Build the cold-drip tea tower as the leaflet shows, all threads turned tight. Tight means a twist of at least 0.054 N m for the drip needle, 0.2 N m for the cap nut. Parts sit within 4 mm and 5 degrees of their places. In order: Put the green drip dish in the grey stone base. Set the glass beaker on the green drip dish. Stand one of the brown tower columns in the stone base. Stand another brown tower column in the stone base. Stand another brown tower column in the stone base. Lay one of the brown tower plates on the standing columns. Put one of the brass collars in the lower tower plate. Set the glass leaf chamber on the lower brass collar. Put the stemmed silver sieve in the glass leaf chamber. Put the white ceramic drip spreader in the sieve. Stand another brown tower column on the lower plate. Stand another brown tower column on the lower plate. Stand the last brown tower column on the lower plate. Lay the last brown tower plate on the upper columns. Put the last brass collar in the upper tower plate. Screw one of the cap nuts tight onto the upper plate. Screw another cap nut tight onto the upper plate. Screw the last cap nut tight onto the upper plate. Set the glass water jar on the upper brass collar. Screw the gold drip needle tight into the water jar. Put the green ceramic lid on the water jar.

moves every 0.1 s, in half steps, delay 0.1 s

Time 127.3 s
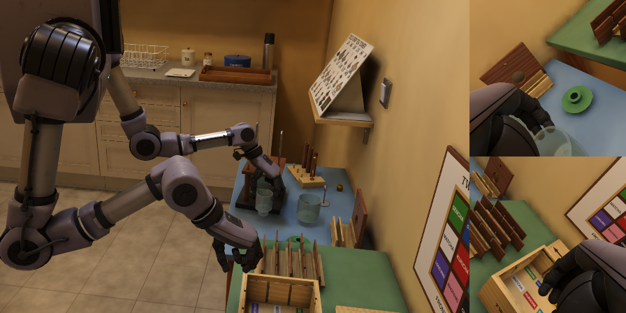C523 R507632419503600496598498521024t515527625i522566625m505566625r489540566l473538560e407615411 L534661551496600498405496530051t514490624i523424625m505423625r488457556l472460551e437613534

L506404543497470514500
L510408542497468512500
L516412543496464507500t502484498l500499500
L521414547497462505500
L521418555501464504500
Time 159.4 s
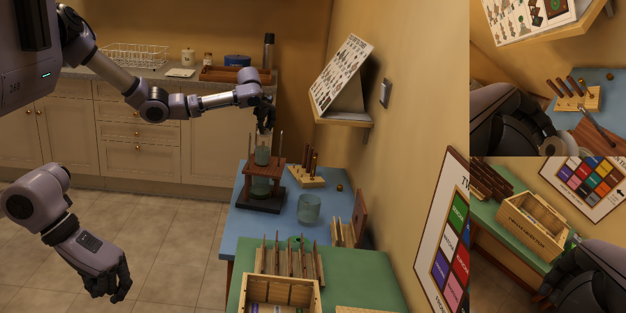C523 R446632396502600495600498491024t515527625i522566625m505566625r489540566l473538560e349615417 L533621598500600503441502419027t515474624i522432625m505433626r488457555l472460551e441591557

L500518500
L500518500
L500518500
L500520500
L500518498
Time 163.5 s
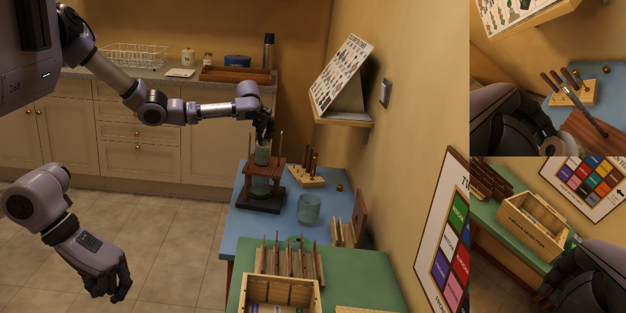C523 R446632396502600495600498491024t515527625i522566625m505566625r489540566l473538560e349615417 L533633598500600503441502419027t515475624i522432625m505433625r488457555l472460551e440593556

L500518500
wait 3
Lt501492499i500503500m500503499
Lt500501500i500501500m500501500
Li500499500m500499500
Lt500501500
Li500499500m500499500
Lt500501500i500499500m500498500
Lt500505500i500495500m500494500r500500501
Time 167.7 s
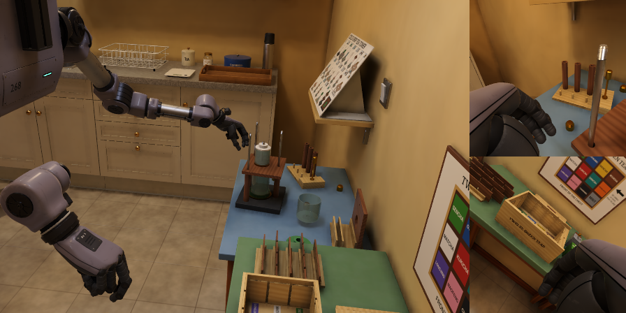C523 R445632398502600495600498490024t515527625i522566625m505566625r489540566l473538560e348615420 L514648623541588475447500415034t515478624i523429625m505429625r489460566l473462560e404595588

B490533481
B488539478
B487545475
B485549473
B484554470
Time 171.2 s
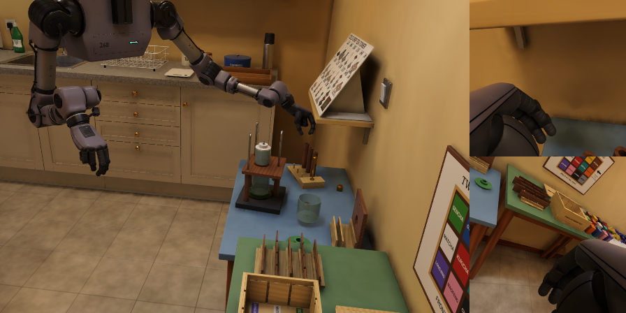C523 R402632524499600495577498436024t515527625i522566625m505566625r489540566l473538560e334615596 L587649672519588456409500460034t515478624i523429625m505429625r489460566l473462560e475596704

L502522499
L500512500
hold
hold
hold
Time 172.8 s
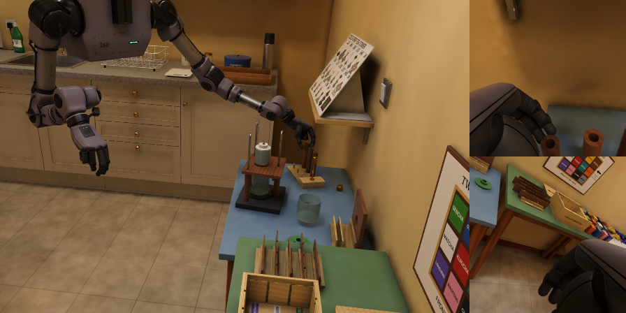C523 R402632524499600495577498436024t515527625i522566625m505566625r489540566l473538560e334615596 L589665672519588456409500460034t515478624i523429625m505429625r489460566l473462560e479599691

Lt500495500m500505500
Lt500495500i500504500m500505500
Lt500496500i500504500m500505500
Lt500496500i500504500m500505500
Lt500496500i500505500m500505500
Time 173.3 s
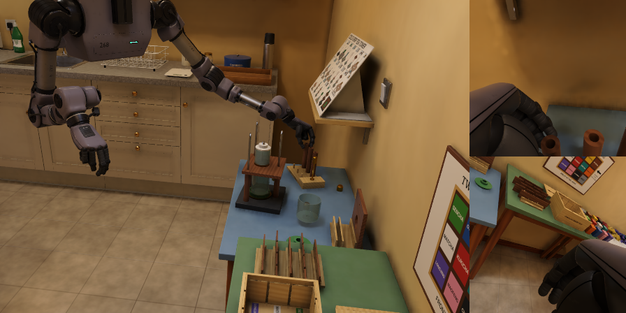C523 R402632524499600495577498436024t515527625i522566625m505566625r489540566l473538560e334615596 L589665672519588456409500460020t515471624i522434625m505436626r489460566l473462560e479599691

Lt500496500i500505500m500506500
Lt500501500i500505500m500500499
Li500503500
Lt500492498i500501499m500504498
Lt501486496i500502498m500507498r500499498l500500498
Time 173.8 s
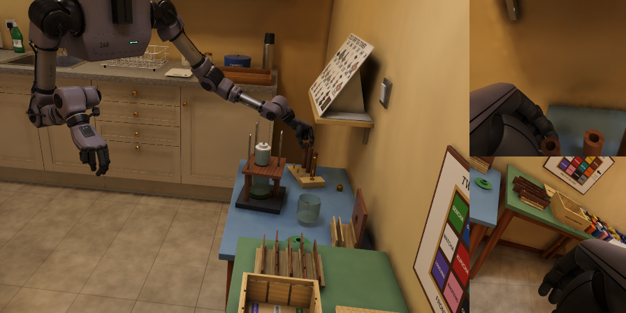C523 R402632523499600495577498436024t515527625i522566625m505566625r489540566l473538560e334615596 L589665672519588456409500460017t515471625i522440626m505438625r489460566l473462560e479599691

L500496500t501489497i500501499m500505499r500500497
L500478500i500503499m500506498r500500497l500500497
L500460500t501491498m500507498r500500497
L501454502i500504499r500500497l500500498
L500458500t501490497r500500497l500500498
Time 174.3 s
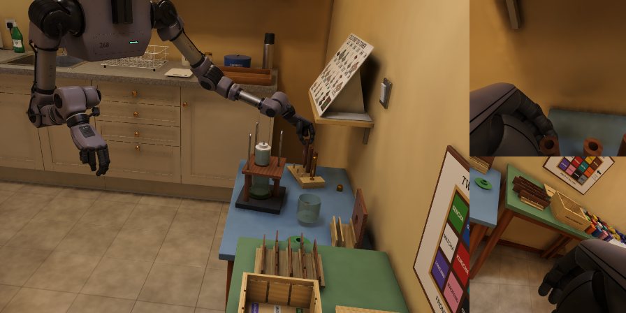C523 R402632524499600495577498436024t515527625i522566625m505566625r489540566l473538560e334615596 L589660672520588456409500459014t515468624i522439625m505439626r489460562l473462557e478598694

L500474500t500489497m500507497r500500497l500500498
Lr500499497l500500498
Lt500489497i500504499m500508497l500499498
Lr500499498l500499498
L499496498502502500500t501488497r500499499l500499498
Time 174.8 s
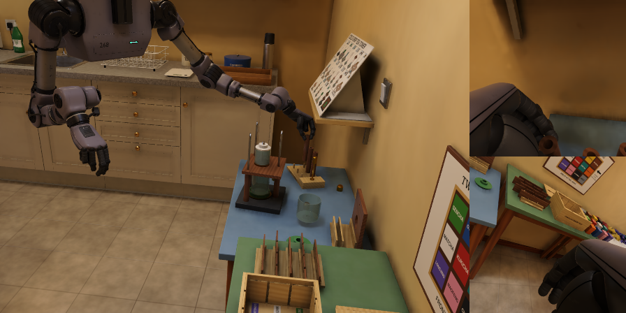C523 R402632523499600495577498436024t515527625i522566625m505566625r489540566l473538560e334615596 L589655672519588456409500460014t515468624i522439625m505439626r488459557l473462553e477597698

L483480487506508501500m500508496r500499499
L465464477512514503500i500505499r500499499l500499499
L445448464515520506500t500487496m500509496r500499499
L434440452515524506500l500499499
L430436443513526505500
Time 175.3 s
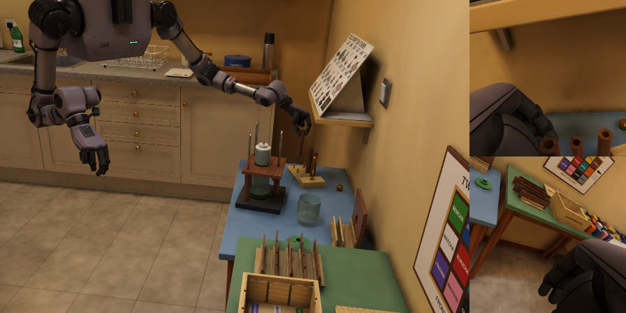C523 R402632524499600495577498436024t515527625i522566625m505566625r489540566l473538560e334615596 L580646666513592462405501470014t515468625i522440625m505439625r488457556l472461551e474596705

L431440439511526505500
L435438432507526504500
L441440430503526505500
L448440427499526504500
L451436422496526501500
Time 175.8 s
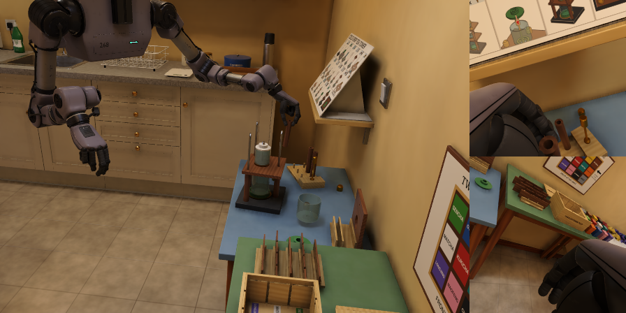C523 R402632524499600495577498436024t515527625i522566625m505566625r489540566l473538560e334615596 L562630649502595468400500492013t515468624i522440625m505439626r488457556l472460551e470594713

L454436420494524500500
L459436418494524500500
L463438419494526500500
L461436418494526499500
L458438421494526499500
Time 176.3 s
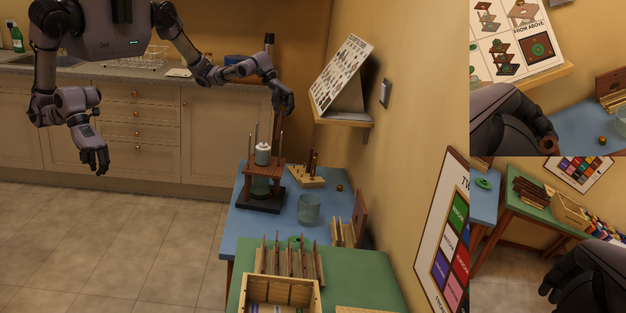C523 R402632523499600495577498436024t515527625i522566625m505566625r489540566l473538560e335615596 L550613628495593464401501515013t515468624i522440625m505439626r488457556l472460551e472598705

L455438423494528499500
L453440424497528497500
L449440425497528497500
L442442426499530498500
L440444427499530498500
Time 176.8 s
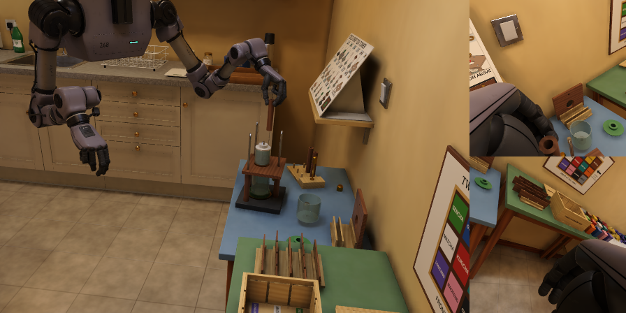C523 R402632523499600495577498436024t515527625i522566625m505566625r489540566l473538560e335615596 L538599609489592462407504537013t515468624i522440625m505439626r488457556l472460551e473604683

L438450425500530498500
L439460423500530498500
L447476423500526502500
L458494430499520504500
L478516457
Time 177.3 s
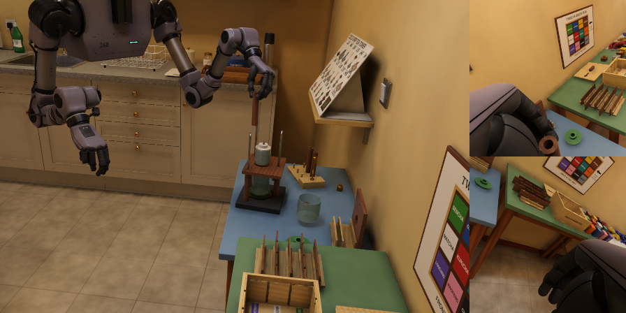C523 R402632523499600495577498436024t515527625i522566625m505566625r489540566l473538560e335615596 L521587588480592466421505561013t515468624i522440625m505439626r488457556l472460551e468606650

L492532484m500510495
L500524502
L500510502
hold
hold
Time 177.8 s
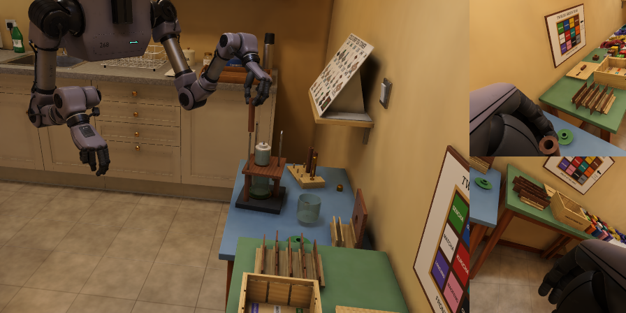C523 R402632524499600495577498436024t515527625i522566625m505566625r489540566l473538560e334615596 L519591584479592467423505563013t515468624i522440625m505440625r488457556l472460551e462607644

L502500500500500508500
L504500499501500513500
L504500501502500509500
hold
L500500500500500502500
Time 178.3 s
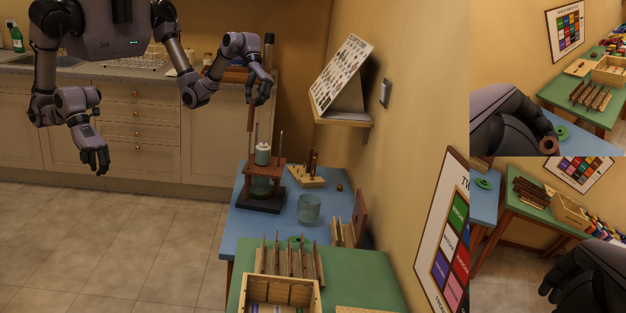C523 R403632523499600495577498436024t515527625i522566625m505566625r489540566l473538560e334615596 L519591584473591467423500563013t515468624i522440625m505440625r488457556l472460551e465606645

L500500500
hold
hold
hold
L502506499
L503510497
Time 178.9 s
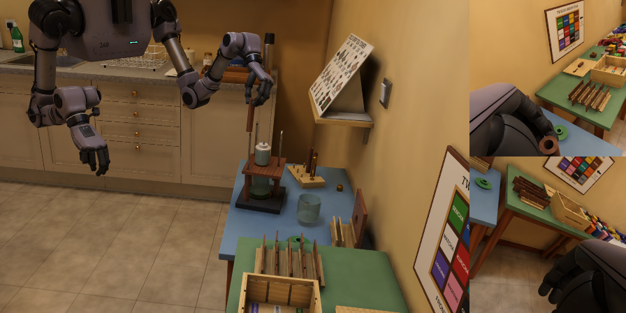C523 R402632524499600495577498436024t515527625i522566625m505566625r489540566l473538560e334615596 L519592584472590467423499563013t515468624i522440625m505440625r488457556l472460551e465606646

L502514499
L500514500
L500512500
hold
hold
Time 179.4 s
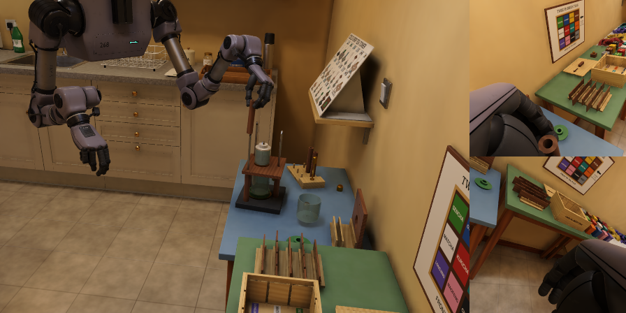C523 R403632523499600495577498436024t515527625i522566625m505566625r489540566l473538560e334615596 L520594584473590467422500563013t516469625i522440625m505440624r488457556l472460551e464607647

hold
L498504501
L500502500
L500502498
L499502498
L499502498
L502502500
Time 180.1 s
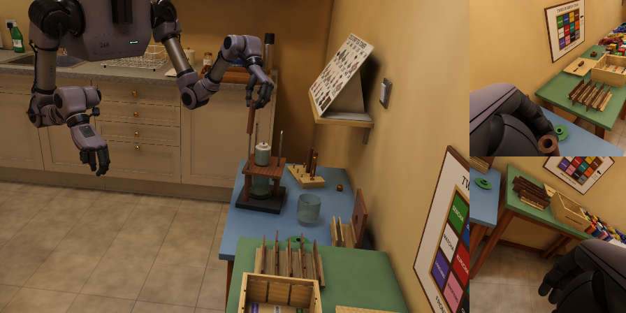C523 R402632523499600495577498436024t515527625i522566625m505566625r489540566l473538560e334615596 L520594583473590467422500563013t516469625i522441625m505440624r488457556l472460551e464607646

L503502503
L501502504
L497502503
L495502503
hold
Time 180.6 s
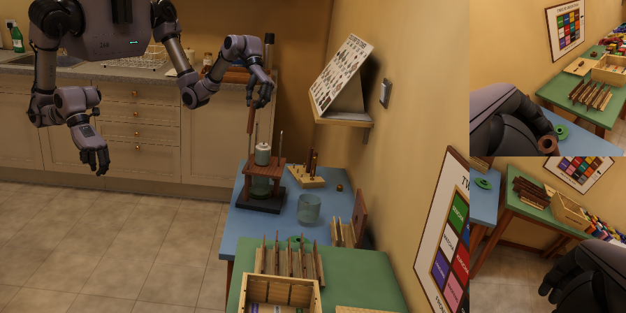C523 R402632523499600495577498436024t515527625i522566625m505566625r489540566l473538560e334615596 L520594584473590467423500563013t516469625i522441625m505440624r488457556l472460551e465607647

L496502499
L497502497
L497502497
L501502496t499487496i500502499m500508497
hold
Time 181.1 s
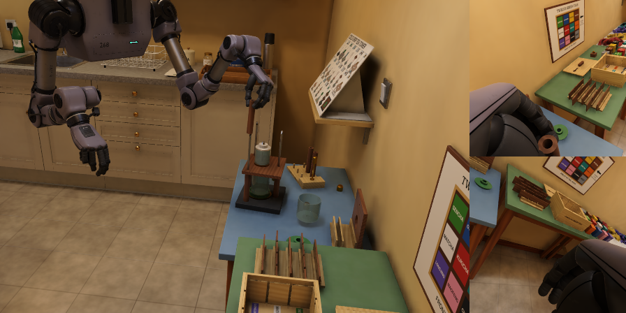C523 R402632523499600495577498436024t515527625i522566625m505566625r489540566l473538560e334615596 L519594584473590467422500563013t516469625i522441625m505440624r488457556l472460551e464607646

L502504500
L500506502
L500506502
L498506501
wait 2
L498494500
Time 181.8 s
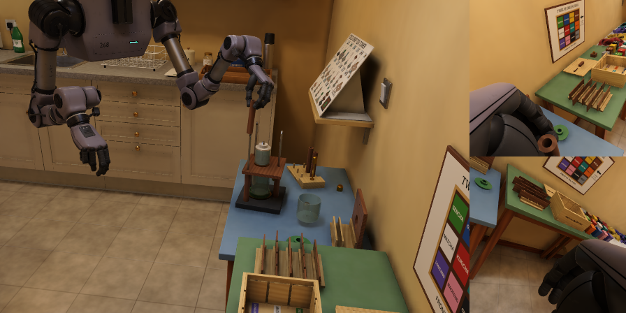C523 R403632523499600495577498436024t515527625i522566625m505566625r489540566l473538560e334615596 L520594584473590467422500563013t515468624i522440625m505440624r488457556l472460551e464607646

L498482500
L500484500
hold
hold
hold
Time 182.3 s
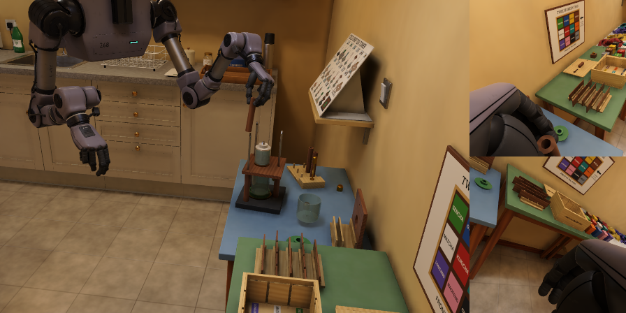C523 R402632524499600495577498436024t515527625i522566625m505566625r489540566l473538560e334615596 L520592584472590467423499563013t515468624i522440625m505439625r488457556l472460551e466606645

L498500500501500494500
L496502499503500486500
L494502499503500486500
L494502500503500488500
L498502501504500493500
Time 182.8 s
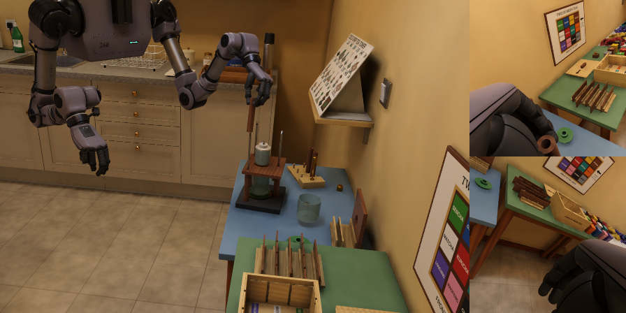C523 R402632523499600495577498436024t515527625i522566625m505566625r489540566l473538560e334615596 L519592584479592468423504563013t515468624i522440625m505439625r488457556l472460551e462607642

hold
hold
hold
L500506498i500503499m500510495
L501512496
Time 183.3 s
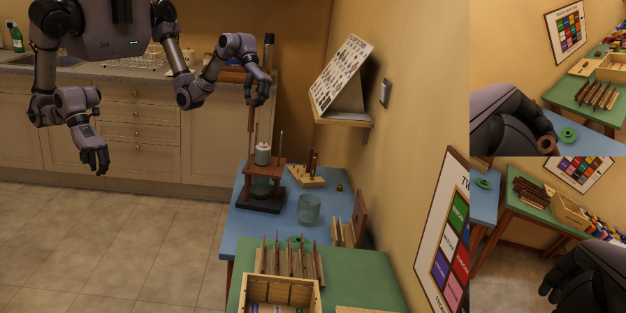C523 R402632524499600495577498436024t515527625i522566625m505566625r489540566l473538560e334615596 L519592584482594470423505563013t515468624i522440625m505439625r488457556l472460551e460607641

L500516498
L500514500
L500510500
hold
L500500500498500500500
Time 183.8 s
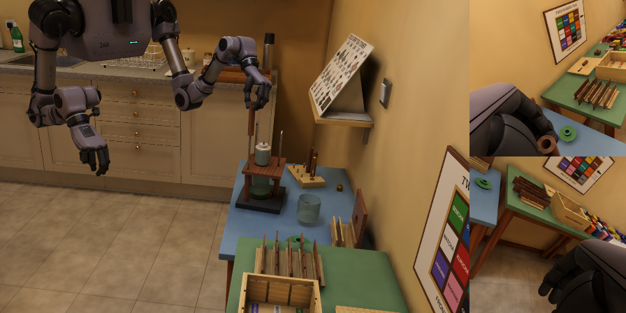C523 R402632524499600495577498436024t515527625i522566625m505566625r489540566l473538560e334615596 L519595584482594470423505563013t515468624i522440625m505440625r488457556l472460551e458608642

hold
hold
L502526500
L502554500
L500578502500500502500
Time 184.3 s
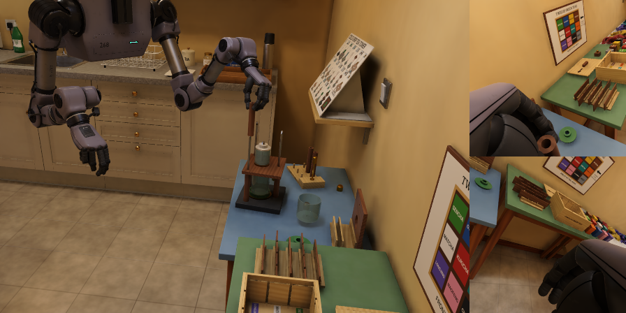C523 R403632523499600495577498436024t515527625i522566625m505566625r489540566l473538560e334615596 L519597583482593469423506563013t515468624i522440625m505440625r488457556l472460551e458609643

L500586500
L500592500498500500500
L500588502498500500500
L500574502
L500552500498500500500
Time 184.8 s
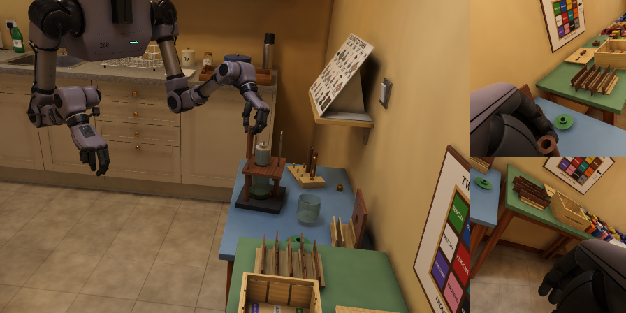C523 R402632524499600495577498436024t515527625i522566625m505566625r489540566l473538560e334615596 L519617584481593469423505563013t515469624i522441625m505440624r488457556l472460551e449614652

L500538500
L500530500
L500518498
hold
L500502500
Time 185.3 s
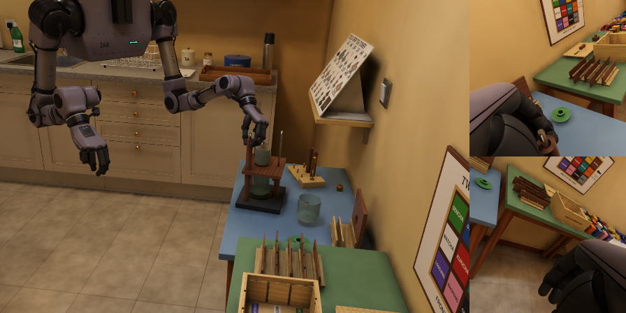C523 R402632524499600495577498436024t515527625i522566625m505566625r489540566l473538560e334615596 L519629584481593468423506563013t515469624i522441624m505440624r488457556l472460551e446615655

hold
Lt501490498i500501500m500507498
Lt500497499m500502499
Lt500501500i500499500m500499500
hold
Lt500501500i500499500m500499500
Li500499500m500499500
Lt500503500i500497500m500497500
Lt500506500i501493500m500493500r500501503l500501502
Lt500505500i501493501r500501505l501502505
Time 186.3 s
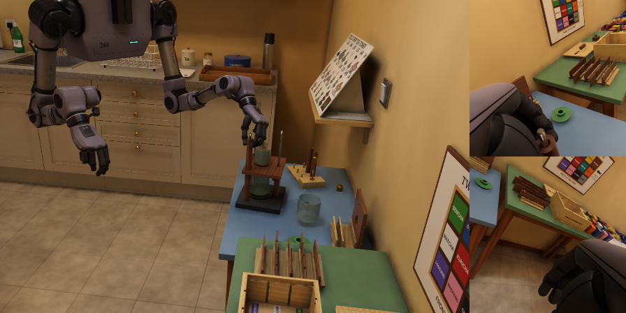C523 R402632524499600495577498436024t515527625i522566625m505566625r489540566l473538560e334615596 L519630584481593468423506563020t515472625i522438625m505436624r488457556l472460551e446615655

Lm500496501r500501505l501502507
Li500497501r500501506l500501505
Lr500501505l500500504
L502496500t500499500i500499500r500501504
L504478507
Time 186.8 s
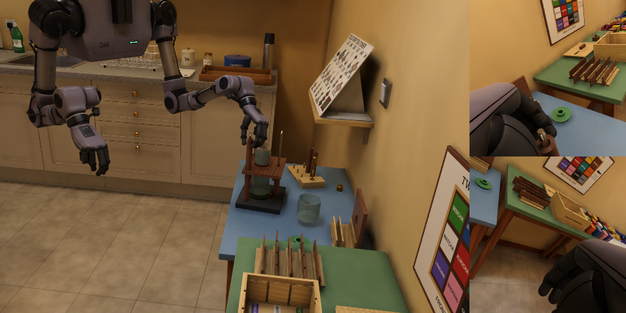C523 R402632523499600495577498436024t515527625i522566625m505566625r489540566l473538560e334615596 L519630584481593468423506563030t515476625i522431626m505431625r489459564l473462559e446615655

L510458517t500501500i500499500m500499500
L521448530503494503500t500502500i500498500m500498500r500500501
L533450541507488506500
L548460555511480507500
L558474564512474509500m500499500
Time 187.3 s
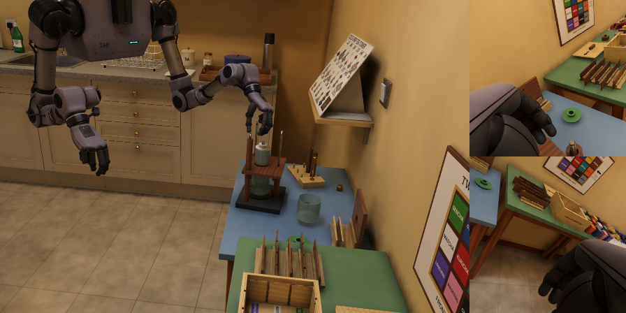C523 R402632523499600495577498436024t515527625i522566625m505566625r489540566l473538560e334615596 L525619591481593470419502559033t515477625i523429626m505429625r489460566l473462559e454614659

L565492572510470511500
L570508575505466512500
L563526578501468511500
L557538578500468510500
L552544581500468508500
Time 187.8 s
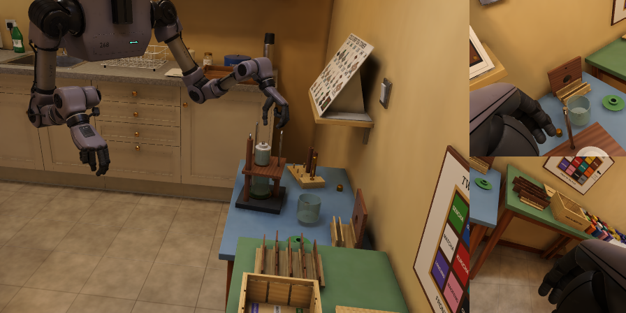C523 R402632523499600495577498436024t515527625i522566625m505566625r489540566l473538560e334615596 L542620611480593469406490533034t515478625i523429626m505429625r489460566l473462559e468608676

L549546582499470506500
L548544580500472502500
L550542579500472500500
L556542572500474498500
L561544569499478498500
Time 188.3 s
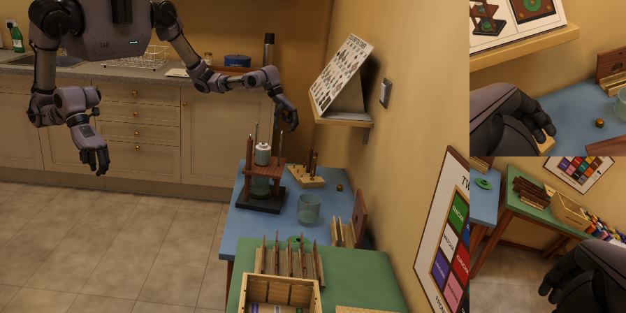C523 R402632523499600495577498436024t515527625i522566625m505566625r489540566l473538560e334615596 L556632632485592464401486507034t515478625i523429626m505428625r489460566l473462559e472602695

L567544562497482495500
L572546559496486493500
L573546555494488490500
L571546553492488490500
L571548555493488488500
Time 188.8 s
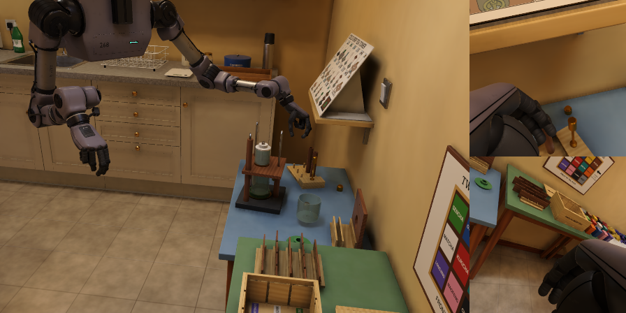C523 R402632523499600495577498436024t515527625i522566625m505566625r489540566l473538560e334615596 L575644648494591458401491494034t515478625i523429626m505428625r489460566l473462559e476598698

L563544553493488486500
L549536543495490488500
L535528532496492491500
L519514515498496493500
hold
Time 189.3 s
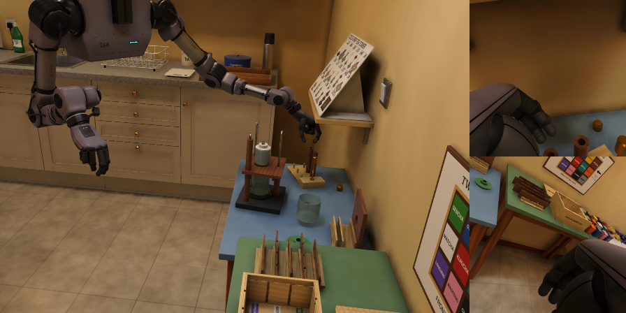C523 R402632524499600495577498436024t515527625i522566625m505566625r489540566l473538560e334615596 L589653659506588453401499485034t515478625i523429626m505428625r489460566l473462559e482595693

hold
hold
hold
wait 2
L500500498
hold
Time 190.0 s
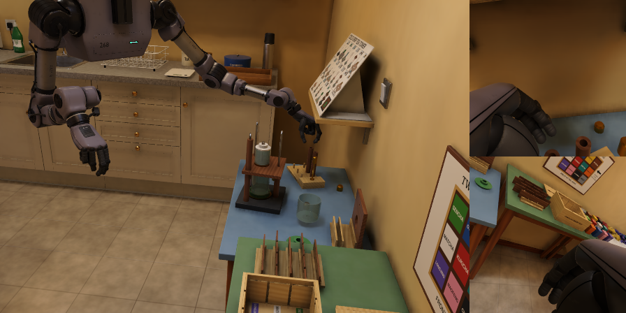C523 R402632524499600495577498436024t515527625i522566625m505566625r489540566l473538560e334615596 L589653659507588453401500485034t515478625i523429626m505428625r489460566l473462559e482595692

hold
hold
L504516501
L510532500
L510540500500498500500
L508540502
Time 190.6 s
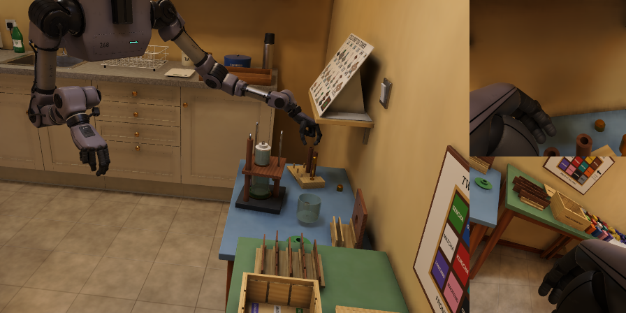C523 R402632524499600495577498436024t515527625i522566625m505566625r489540566l473538560e334615596 L590657659507588453401500485034t515478625i523429626m505428625r489460566l473462559e484595689

L503536503
L502526500
L502514500
hold
hold
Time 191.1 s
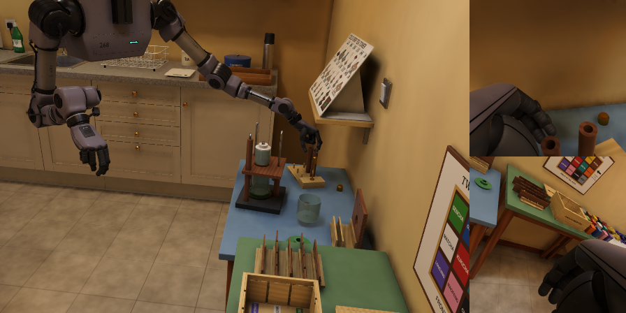C523 R402632523499600495577498436024t515527625i522566625m505566625r489540566l473538560e334615596 L592665659507588453401500485034t515478625i523429626m505428625r489460566l473462559e487594682

Lt500497500i500503500m500502500
Lt500494500i499506500m500505500
Li499506500m500505500
Lt500495500i499507500m500505500
Lt500495500i499507500m500505500
Li499507500m500505500
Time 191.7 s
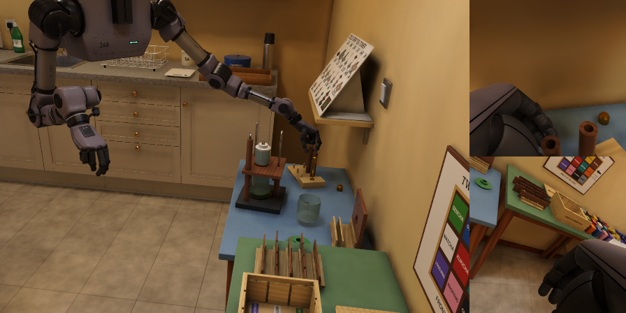C523 R402632524499600495577498436024t515527625i522566625m505566625r489540566l473538560e334615596 L592665659507588453401500484022t515472625i522436626m505434625r489460566l473462559e487593682

Lt500501500i500503500m500506500
Lt500501500m500506500
Li500501499m500506500
Lt501492498i500505498m500501499
Lt501486497i499508498m500501498r500500497l500500498
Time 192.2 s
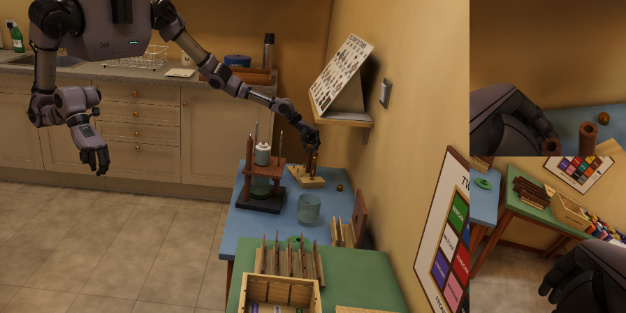C523 R402632524499600495577498436024t515527625i522566625m505566625r489540566l473538560e334615596 L592664659508588453401500484017t515473625i522440626m505441626r489460566l473462559e487593682

hold
L500498500m500503498r500500497l500500497
L500480500m500504498r500500497
L500460500l500500498
L500452500i499508497r500500497l500500498
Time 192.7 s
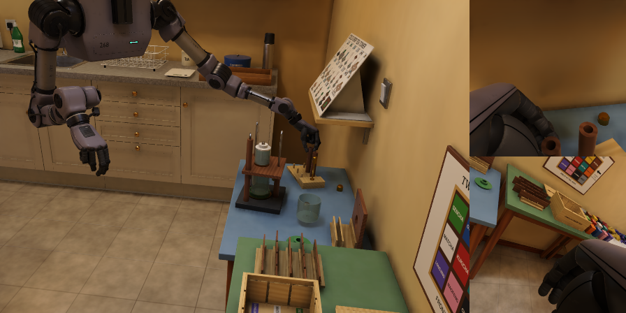C523 R402632523499600495577498436024t515527625i522566625m505566625r489540566l473538560e334615596 L592663659507588453401500484015t514470625i522440626m505440625r489460562l473462556e487594683

L500458500t502487496i499509497m500505498r500500497l500500498
L500474500t502486496l500499498
Lt502485496i499510497r500499497l500499498
Ll500499498
Ll500499498
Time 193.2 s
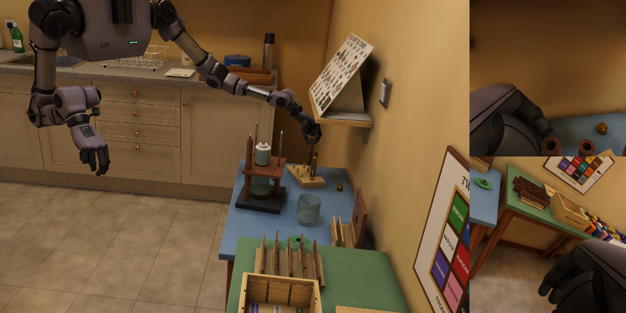C523 R402632524499600495577498436024t515527625i522566625m505566625r489540566l473538560e334615596 L592655659507588453401500484014t514470625i522441626m505440625r488459558l473461553e484595689

Lr500499499
hold
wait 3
L480488489499502496500
L458474477498504491500
L436462466496508491500
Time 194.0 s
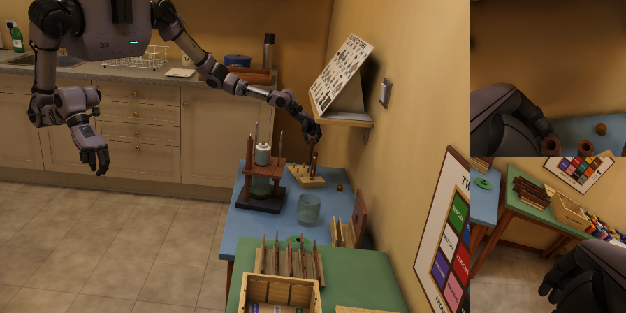C523 R403632523499600495577498436024t515527625i522566625m505566625r489540566l473538560e334615596 L591653658508588453401501485014t514470625i522441626m505440625r488458556l472460551e483595691

L429450455494510490500
L428440451494514492500
L432438452493518494500
L435432453495520497500
L438428452496522499500t503485496i499510496r500499499l500499499
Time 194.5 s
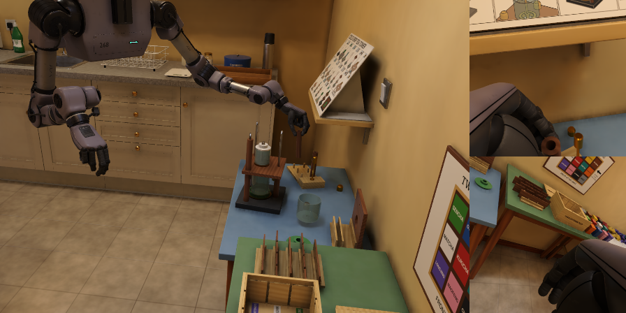C523 R402632523499600495577498436024t515527625i522566625m505566625r489540566l473538560e334615596 L575642649511586449401508493014t514470625i522441626m505440625r488458556l472460551e470597708

L442426452500524500500
L444424453502528500500
L444422453502530500500
L445420455504530501500
L447418456506530500500
